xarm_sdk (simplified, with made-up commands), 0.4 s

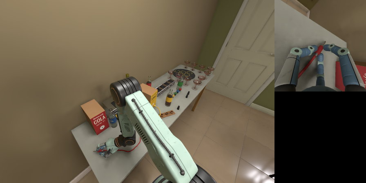R 439 158 18, 45 68 -58, 88 -24 41, 20, tips 0 -17 145, 16 9 146, -15 10 146. Base. Head -38 38. Camera 37 157 772, 62 -49 -62, -62 -79 0
arm.set_servo_cartesian([438.8, 157.7, 18.5, 144.9, -44.9, 101.3])
arm.set_gripper_position(119)
arm.move_thumb(0.0, -16.8, 145.5)
arm.move_index(16.2, 9.2, 146.4)
arm.move_middle(-15.4, 10.3, 146.3)
base.move(0.0, 0.0, 0.0)
head.move(-38.1, 38.1)

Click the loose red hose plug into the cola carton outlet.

arm.set_servo_cartesian([439.7, 157.7, 13.4, 144.9, -44.8, 101.3])
arm.set_gripper_position(101)
arm.move_thumb(0.0, -18.4, 146.4)
arm.move_index(10.0, 6.0, 146.5)
arm.move_middle(-16.4, 9.5, 146.4)
base.move(0.1, 0.0, 0.0)
